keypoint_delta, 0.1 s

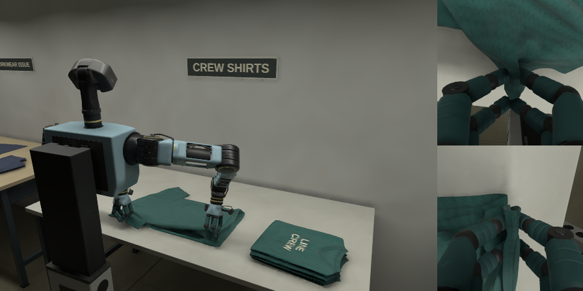R -40 805 1245, -15 93 -33, -41 -36 -84, 0, tips 18 -4 131, 19 9 132, -19 10 133, -19 -4 130. L -494 815 1402, -3 100 -9, 95 0 -32, 1, tips 19 10 129, 19 -7 128, -19 -5 128, -19 5 127. Base. Camera 865, 0 30 95, 100 2 0

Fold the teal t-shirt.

R492490484504503508503505508t500528481i500459468m500458468r500535472 L500480498487499484495498481t500479488i500530479m500527480r500472480 B500500500
